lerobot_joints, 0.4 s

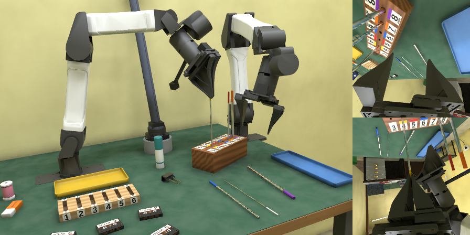R joints 77 12 78 56 121 37, 222 93 994, 62 35 -70, -50 87 0, 3. L joints 13 -9 115 66 69 -32, 275 210 892, 5 -38 -92, 73 64 -23, 75. Camera 987 -324 1137, -90 37 -23, 39 92 -6
{"right_j1.pos": 76.5, "right_j2.pos": 11.6, "right_j3.pos": 77.7, "right_j4.pos": 56.1, "right_j5.pos": 121.4, "right_j6.pos": 36.7, "right_grip.pos": 4, "left_j1.pos": 12.9, "left_j2.pos": -8.6, "left_j3.pos": 114.5, "left_j4.pos": 66.0, "left_j5.pos": 68.9, "left_j6.pos": -32.2, "left_grip.pos": 100}

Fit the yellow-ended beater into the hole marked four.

{"right_j1.pos": 76.5, "right_j2.pos": 10.1, "right_j3.pos": 84.6, "right_j4.pos": 50.4, "right_j5.pos": 121.4, "right_j6.pos": 36.7, "right_grip.pos": 0, "left_j1.pos": 12.9, "left_j2.pos": -8.6, "left_j3.pos": 114.5, "left_j4.pos": 66.0, "left_j5.pos": 68.9, "left_j6.pos": -32.2, "left_grip.pos": 100}
